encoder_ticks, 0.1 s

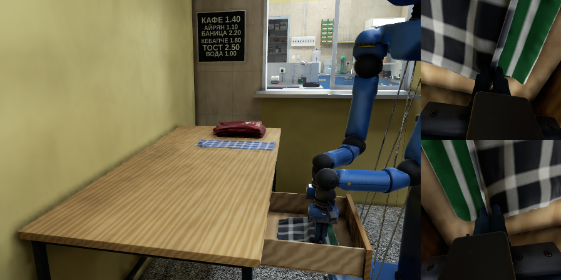R joints -36 10 87 -3 -95 -29, 428 24 715, 5 -3 -100, 91 -42 6, 6. L joints -2 10 87 0 -94 -110, 508 203 718, 5 -1 -100, -93 38 -5, 10. Torso joints 627. Base. Camera 1085 1190 1359, -18 -95 -25, -98 19 -2
1635,2158,3033,2010,969,1714,6,2029,2157,3042,2050,981,792,10,627,0,0,2048

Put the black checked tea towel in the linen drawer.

1631,2153,3018,2030,982,1721,4,2034,2149,3029,2048,984,786,5,627,0,0,2048
